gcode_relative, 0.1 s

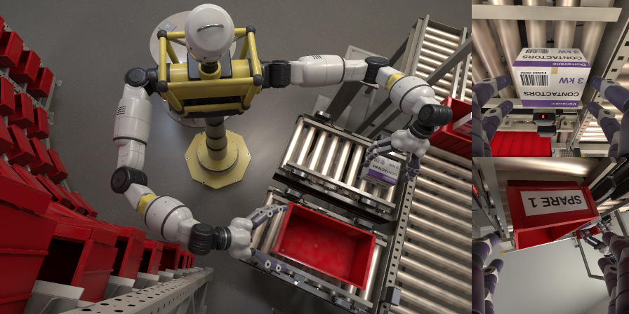R 827 224 1203, 2 89 -45, -96 14 25, 202, tips 30 -117 235, 29 117 235, -29 117 235, -29 -117 235. L 545 822 1108, 31 -17 -93, 49 87 0, 158, tips 30 91 235, 29 -92 235, -29 -94 235, -29 94 235. Camera 913 10 2365, -36 6 -93, 10 99 3

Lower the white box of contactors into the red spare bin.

T1 G91 G1 X0.0 Y0.0 Z0.0 A0.0 B0.0 C0.0 S201.2
T2 G91 G1 X-0.3 Y-0.3 Z-12.2 A0.0 B0.0 C0.0 S153.7
